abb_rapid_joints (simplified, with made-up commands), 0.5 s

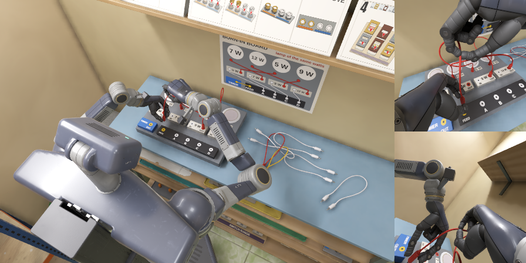R joints 17 63 -63 86 90 -37 -30, 509 154 241, 17 65 -74, 19 72 67, 0, tips 18 39 107, 19 51 108, 7 45 63, -10 43 56, -22 42 51. L joints 64 59 -70 111 67 -81 45, 461 172 138, -16 -44 -88, -99 3 16, 20, tips 15 -29 124, 23 -64 125, 6 -64 125, -10 -40 66, -21 -39 59. Torso joints 526. Base. Camera -112 -419 1202, 44 33 -83, 47 -88 -9
T_ROB_R: MoveAbsJ [17.1,62.5,-63.2,86.2,89.9,-37.4,-29.6], v10, fine, tool0;
T_ROB_R: g_MoveTo 0.0;
T_ROB_R: Set_thumb [18.3,38.5,106.5];
T_ROB_R: Set_index [19.2,50.9,107.8];
T_ROB_R: Set_middle [6.6,44.8,62.8];
T_ROB_R: Set_ring [-10.0,42.8,56.0];
T_ROB_R: Set_little [-21.9,41.9,51.1];
T_ROB_L: MoveAbsJ [63.9,59.2,-69.6,111.1,67.2,-80.9,44.8], v10, fine, tool0;
T_ROB_L: g_MoveTo 19.8;
T_ROB_L: Set_thumb [15.0,-29.3,124.5];
T_ROB_L: Set_index [23.5,-64.2,125.2];
T_ROB_L: Set_middle [5.7,-64.0,125.1];
T_ROB_L: Set_ring [-9.7,-40.3,65.6];
T_ROB_L: Set_little [-21.1,-38.7,59.1];
Set_torso [525.9];
Set_base [0.0,0.0,0.0];

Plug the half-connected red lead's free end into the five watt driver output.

T_ROB_R: Set_thumb [17.9,45.5,102.6];
T_ROB_R: Set_index [21.2,44.0,102.7];
T_ROB_R: Set_middle [6.6,44.6,62.9];
T_ROB_R: Set_ring [-10.1,43.0,55.8];
T_ROB_R: Set_little [-21.5,41.9,51.2];
T_ROB_L: MoveAbsJ [64.0,59.1,-69.6,111.1,67.2,-80.8,44.7], v10, fine, tool0;
T_ROB_L: g_MoveTo 7.9;
T_ROB_L: Set_thumb [15.1,-36.0,124.7];
T_ROB_L: Set_index [23.5,-58.6,125.3];
T_ROB_L: Set_middle [6.3,-57.5,125.7];
T_ROB_L: Set_ring [-9.8,-40.4,65.2];
T_ROB_L: Set_little [-20.7,-38.9,58.3];
